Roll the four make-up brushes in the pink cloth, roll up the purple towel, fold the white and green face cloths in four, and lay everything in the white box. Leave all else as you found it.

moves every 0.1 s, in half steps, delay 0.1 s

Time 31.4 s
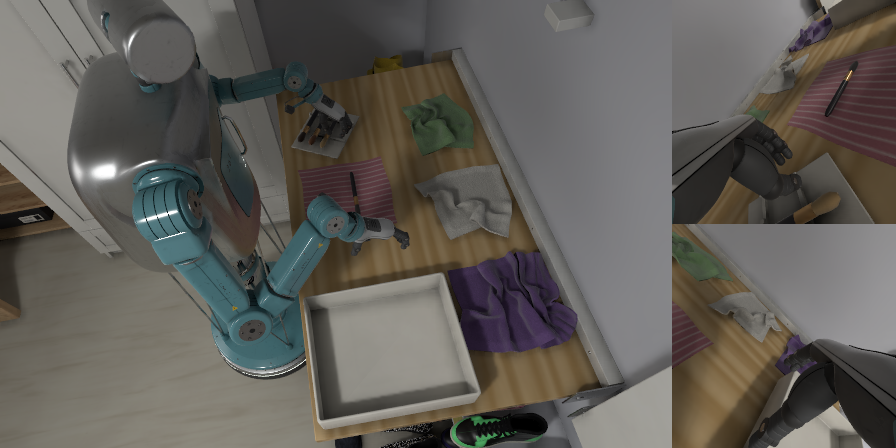C557 R504744388500600500598500518096t515488623i521606624m504606625e432730342 L476770510500600499404500528024t515473624i521434625m504433625e383728516

hold
hold
L500500500
L499500503 B500498500
L498500507 B500496500
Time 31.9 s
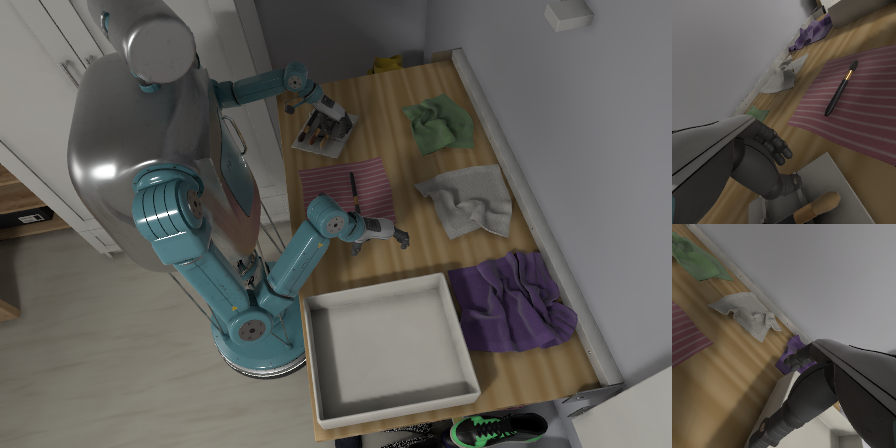C557 R504744388500600500598500518096t515488623i521606624m504606625e432730342 L476770510500600499404500528024t515473624i521434625m504433625e383728515

L498500511 B500494500
L497500516 B500493500
L497500520 B500491500
L497500522 B500489500
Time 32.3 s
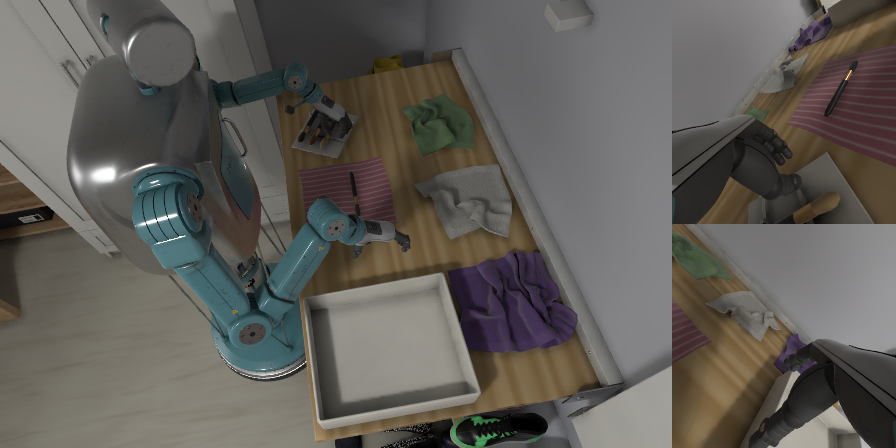C557 R505745386500600500598500518096t515488623i521606624m504606625e433730339 L476770510500600499404500528024t515473624i521434625m504433625e383727514

L496500525 B500488500
L495500527 B500487500
L494500530 B500486500
L494500532 B500485500
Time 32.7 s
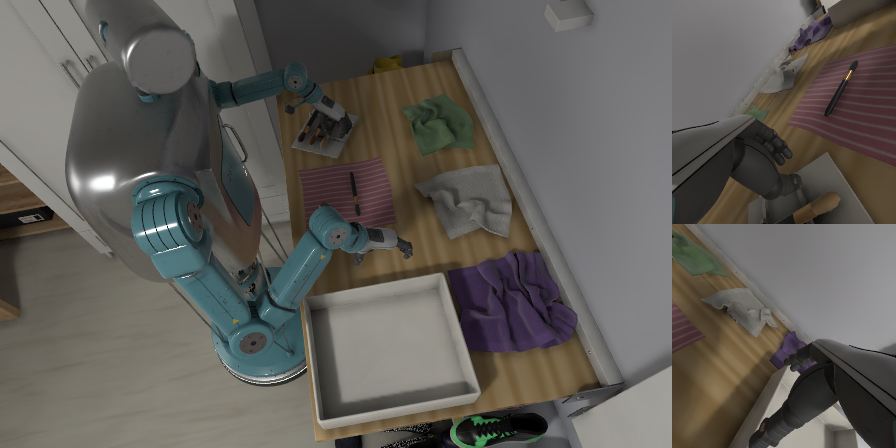C557 R506744380500600500598500518096t515488623i521606624m504606625e434730333 L476770510500600499404500528024t515473624i521434625m504433625e383725511

L494500532 B500484500
L496500531 B500484500
L495500534 B500484500
L494500532 B500484500
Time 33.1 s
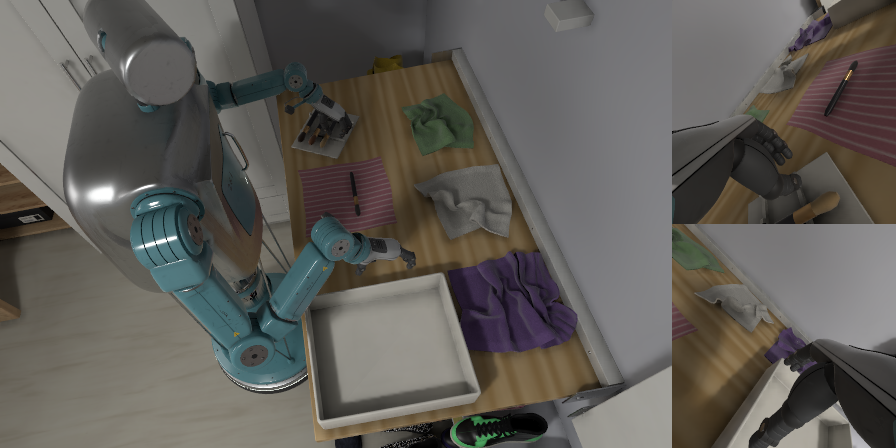C557 R507745374500600500598500518096t515488623i521606624m504606625e435730326 L476770510500600499404500528024t515473624i521434625m504433625e384723507

L494500530 B500485500
L496500529 B500486500
L496500529e501496504 B500487500
L497500527 B500488500
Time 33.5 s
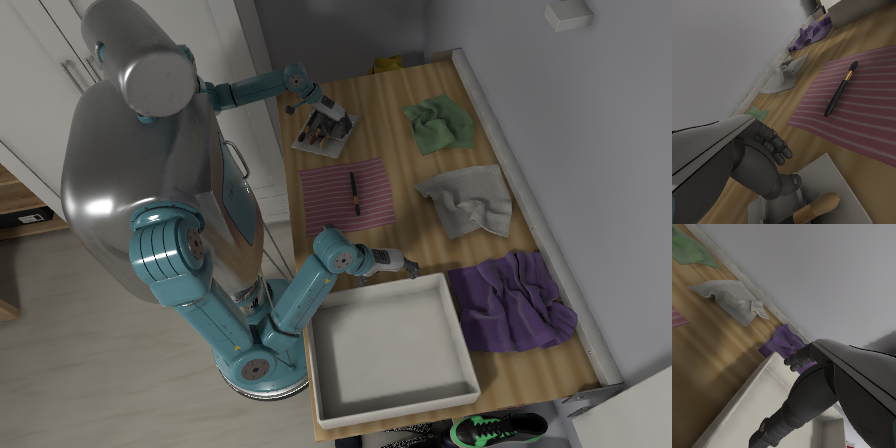C557 R508745367500600500598500518096t515488623i521606624m504606625e436730320 L476770510500600499404500528024t515473624i521434625m504433625e385722503

L497500522 B500489500
L496500518 B500491500
L497500516 B500493500
L498502513 B500494500
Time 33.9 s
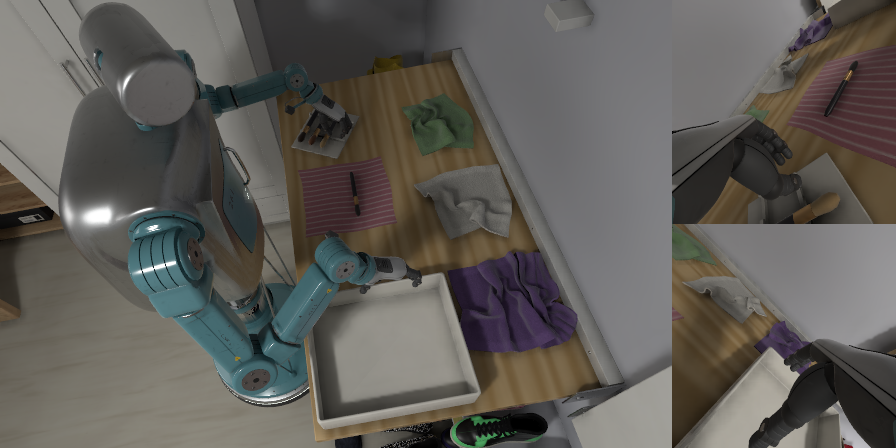C557 R509745363500600500598500518096t515488623i521606624m504606625e437730316 L476770510500600499404500528024t515473624i521434625m504433625e386721500

L499500509 B500496500
hold
hold
hold
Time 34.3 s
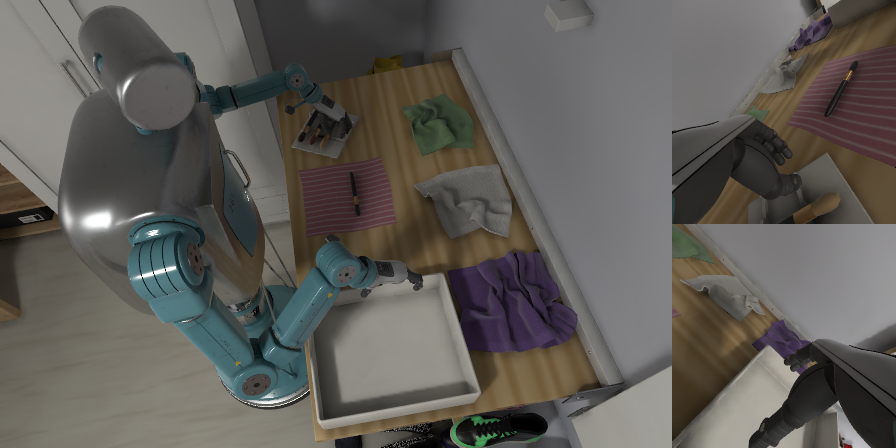C557 R509745361500600500598500518096t515488623i521606624m504606625e437730315 L476770510500600499404500528024t515473624i521434625m504433625e386721500

hold
hold
L497500516500504500500
L492502532500508500500
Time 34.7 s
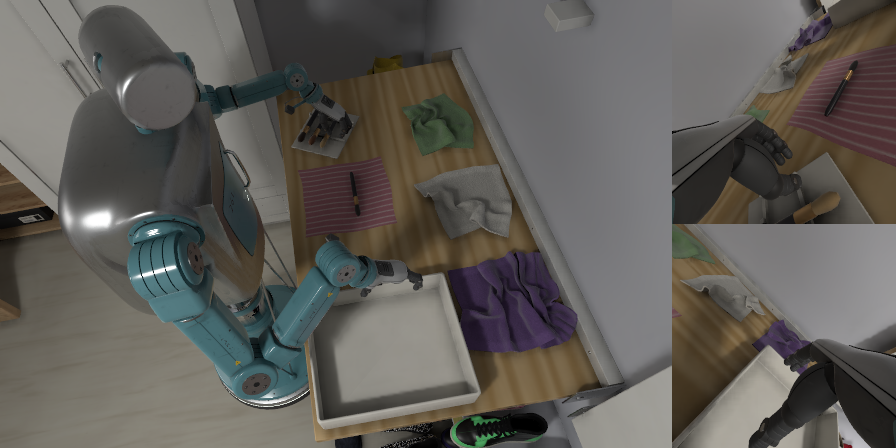C557 R509745361500600500598500518096t515488623i521606624m504606625e437730315 L476770510500600499404500528024t515473624i521434625m504433625e386720500

L488502551502510499500
L485506559502512499500
L486508556500512500500
L490510548500510500500
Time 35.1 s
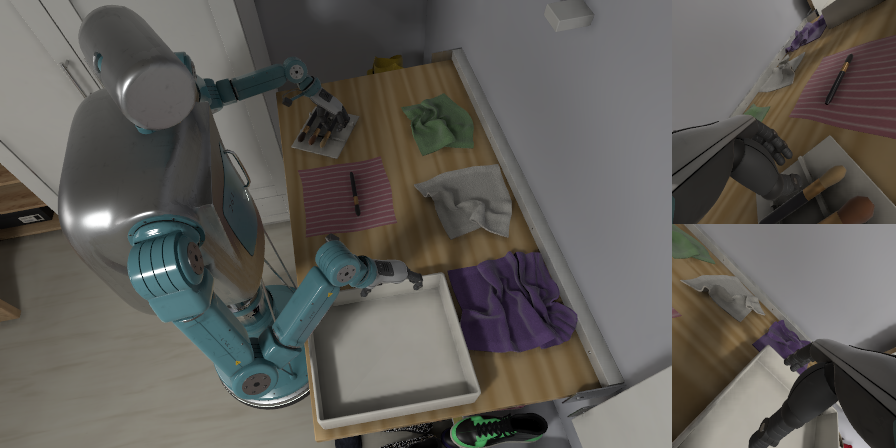C557 R509745361500600500598500518096t515488623i521606624m504606625e437730315 L474771521500600500407500536024t515473624i521434625m504433625e388717505

L494510532
L495514517503504501500
L498518507
L499522504500500500500
